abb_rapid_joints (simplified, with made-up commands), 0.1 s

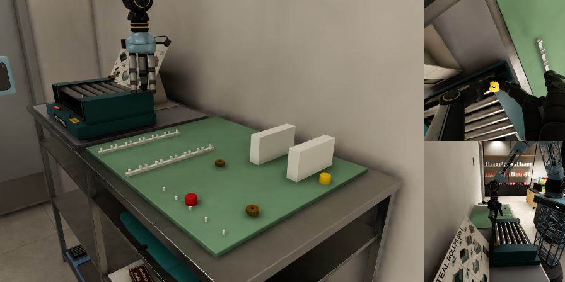R joints -11 35 -22 114 26 33 112, 658 -58 163, 3 3 -100, -77 -64 -4, 16, tips 0 -21 175, 30 108 170, 0 19 177, -30 111 168. Torso joints 672. Base. Camera -227 -853 384, 81 47 -36, 50 -86 0
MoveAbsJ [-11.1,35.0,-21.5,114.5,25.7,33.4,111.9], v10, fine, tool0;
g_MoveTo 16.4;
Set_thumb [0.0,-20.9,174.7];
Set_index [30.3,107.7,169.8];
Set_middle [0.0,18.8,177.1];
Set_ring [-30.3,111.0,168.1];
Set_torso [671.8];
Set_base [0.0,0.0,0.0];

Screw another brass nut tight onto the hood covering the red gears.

MoveAbsJ [-14.9,35.7,-25.7,115.0,29.6,33.5,124.4], v200, fine, tool0;
g_MoveTo 1.4;
Set_thumb [0.0,4.8,162.7];
Set_index [30.3,99.7,174.8];
Set_middle [0.0,-20.2,155.8];
Set_ring [-30.3,105.9,171.7];
Set_base [-0.1,0.0,0.0];
